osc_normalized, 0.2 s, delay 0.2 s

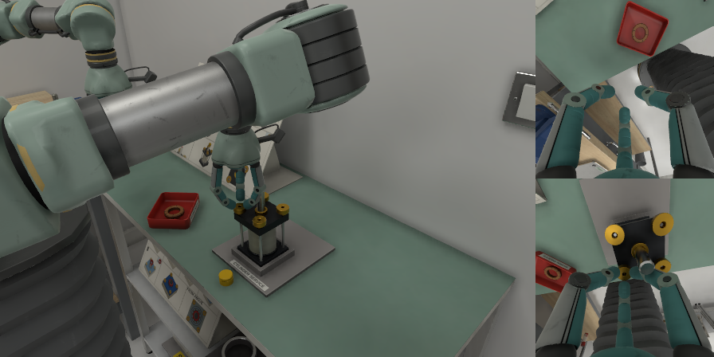R 483 -69 147, -1 0 -100, -70 -71 0, 17, tips 0 -17 147, 14 8 146, -15 8 147. L 411 260 219, -1 0 -100, 0 -100 0, 34, tips 0 25 146, 21 -13 147, -22 -13 147. Base. Camera 81 -571 566, 60 63 -50, 71 -70 -3

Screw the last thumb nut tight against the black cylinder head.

[0.003, -0.001, -0.007, -0.001, -0.001, -0.555, 0.76, 0.000, 0.000, 0.000, 0.000, 0.000, 0.000, 0.000, 0.000, 0.000, -0.002, 0.000, 0.001, 0.000, 0.000, 0.000, 0.52, 0.000, 0.000, 0.000, 0.000, 0.000, 0.000, 0.000, 0.000, 0.000, 0.000, 0.000, 0.000]
